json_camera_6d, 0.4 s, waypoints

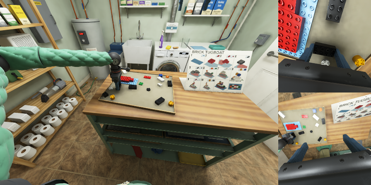R 264 -420 458, 0 76 65, 100 5 -6, 110. L -160 -54 729, 0 76 65, -5 65 -75, 62. Camera 469, 0 -76 -65
{"right": {"position": [0.264, -0.420, 0.458], "rotation": [0.079, -0.650, 0.756, 0.997, 0.050, -0.061], "gripper": 0.110}, "left": {"position": [-0.160, -0.054, 0.729], "rotation": [0.999, 0.033, -0.041, -0.052, 0.654, -0.755], "gripper": 0.062}}

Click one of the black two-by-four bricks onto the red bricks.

{"right": {"position": [0.264, -0.420, 0.458], "rotation": [0.079, -0.651, 0.755, 0.997, 0.050, -0.061], "gripper": 0.110}, "left": {"position": [-0.162, -0.078, 0.717], "rotation": [0.998, 0.044, -0.055, -0.070, 0.652, -0.755], "gripper": 0.053}}
